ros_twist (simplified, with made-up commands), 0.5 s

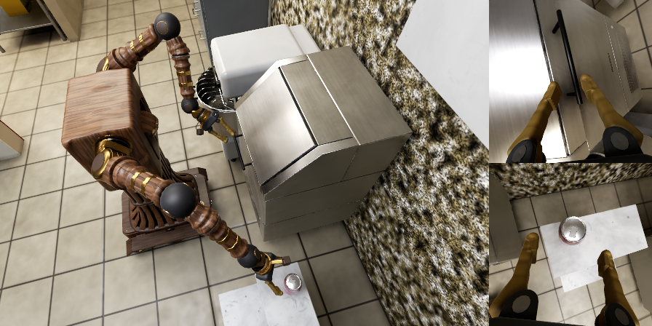R 496 -650 665, 48 -26 -84, -47 -88 0, 100. L 444 -55 756, 62 -51 -60, -70 0 -72, 35. Camera 375 -812 1736, 9 52 -85, 97 -25 -5

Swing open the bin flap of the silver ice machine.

right_twist: {linear: {x: 0.000, y: 0.000, z: 0.000}, angular: {x: 0.00, y: 0.00, z: 0.00}}
right_gripper: {position: 0.100}
left_twist: {linear: {x: 0.043, y: -0.034, z: -0.048}, angular: {x: 0.00, y: 0.00, z: 0.00}}
left_gripper: {position: 0.035}
